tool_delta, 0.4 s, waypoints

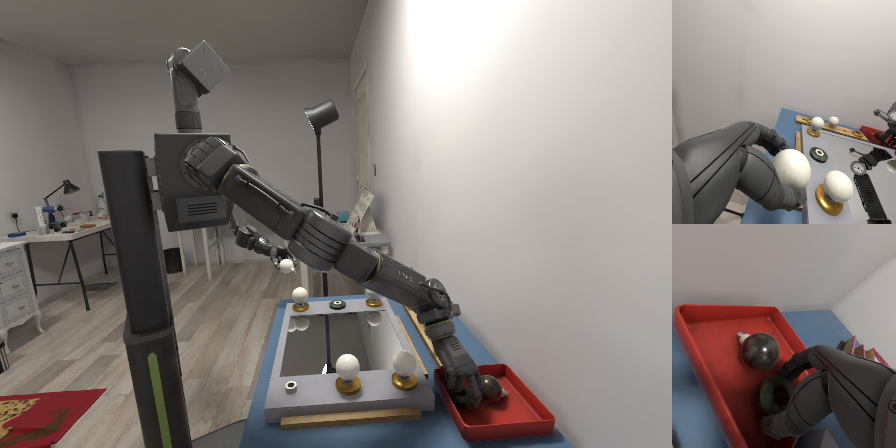R 242 484 565, 0 100 0, 40 0 -91, 48, tips 12 7 105, 20 67 105, 5 68 105, -9 36 47, -18 35 43. L -189 359 1048, 40 58 -71, -87 0 -49, 43, tips 13 -11 105, 21 -66 105, 5 -66 105, -8 -36 47, -18 -35 43. Base. Camera 506, -1 20 98, 100 4 0

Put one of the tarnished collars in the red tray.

R500500505500500500506t500497500i500503500m500504500r500499500l500500500 L500500500500500500485t501481497i499510499m500510498r500501500l501501501 B500500500
